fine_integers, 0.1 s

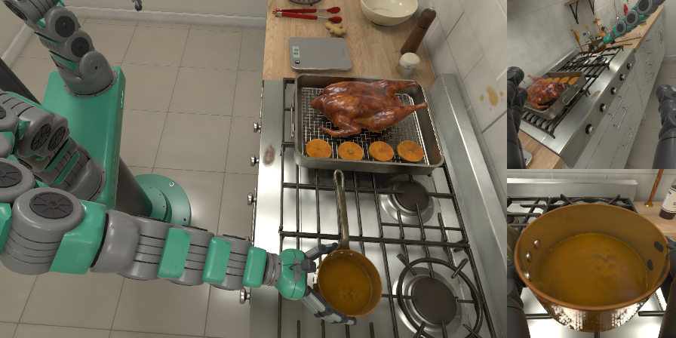R 706 -612 129, 92 -23 -33, -22 -97 7, 122, tips 0 -72 146, 12 69 147, -12 66 147. L 384 133 316, 40 -91 -10, -85 -33 -41, 126, tips 0 75 145, 12 -74 147, -12 -74 147. Camera 502 -685 771, 9 48 -87, 99 -14 2
70621,-61212,12852,24190,-2050,16938,12245,0,-7182,14624,1151,6942,14719,-1151,6605,14696,38407,13315,31568,14269,-14382,17213,12610,0,7515,14544,1152,-7410,14652,-1151,-7410,14652

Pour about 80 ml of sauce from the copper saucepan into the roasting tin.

68593,-58043,14654,23994,-2630,16824,10759,0,-3759,15152,1151,4341,15187,-1152,3524,14994,38387,13387,31574,14270,-14366,17219,12610,0,7515,14544,1152,-7410,14652,-1151,-7410,14652
